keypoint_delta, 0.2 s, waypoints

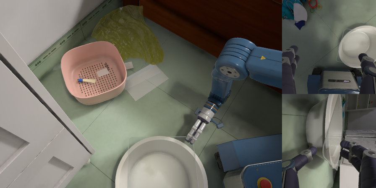R 227 907 236, -56 31 -77, -18 -95 -24, 50, tips 0 -35 145, 12 32 146, -12 32 146. L 36 606 -206, 0 100 0, -15 0 99, 126, tips 0 75 145, 12 -74 147, -12 -74 147. Camera 1026, 2 90 44, 100 -2 0

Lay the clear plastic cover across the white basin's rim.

R502501505500496498502504500t500501500i500500500m500501500
